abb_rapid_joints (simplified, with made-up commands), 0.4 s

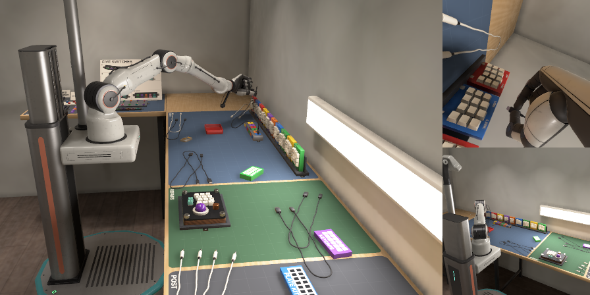R joints -41 65 54 9 -23 -74, 842 613 150, 96 4 -26, -2 100 8, 0, tips 26 54 156, 26 79 156, 9 64 89, -14 61 79, -31 60 72. Torso joints 498. Base. Camera 353 -1647 659, 12 93 -35, 99 -12 1
MoveAbsJ [-40.8,65.4,53.9,9.2,-23.3,-74.0], v10, fine, tool0;
g_MoveTo 0.0;
Set_thumb [25.8,53.6,155.6];
Set_index [26.1,78.5,156.1];
Set_middle [9.2,63.8,88.7];
Set_ring [-14.0,61.2,79.3];
Set_little [-31.1,59.9,71.8];
Set_torso [498.3];
Set_base [0.0,0.0,0.0];

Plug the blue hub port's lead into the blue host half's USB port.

MoveAbsJ [-40.4,64.6,55.4,8.3,-24.1,-72.8], v20, fine, tool0;
Set_thumb [26.9,64.6,149.6];
Set_index [27.1,72.4,153.9];
Set_middle [9.2,64.4,88.1];
Set_ring [-14.5,61.5,78.4];
Set_little [-30.5,60.0,71.6];
Set_base [0.0,4.3,0.0];
